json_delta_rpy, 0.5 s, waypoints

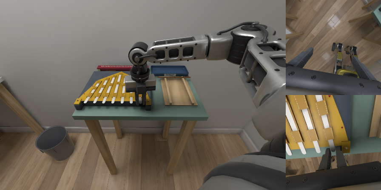R 444 -234 44, -3 1 -100, -40 -91 0, 15. L 331 270 321, 0 0 -100, 0 -100 0, 110. Base. Head -31 41. Camera 112 -44 416, 64 -39 -66, -52 -85 0

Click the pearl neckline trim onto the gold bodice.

{"right": {"position": {"x": 1.8, "y": -5.5, "z": 32.0}, "rotation": {"roll": 0.0, "pitch": 0.0, "yaw": -2.6}, "grip": 0.45}, "left": {"position": {"x": 0.3, "y": -0.1, "z": -0.1}}, "head": {"pan": 0.1, "tilt": 0.0}}
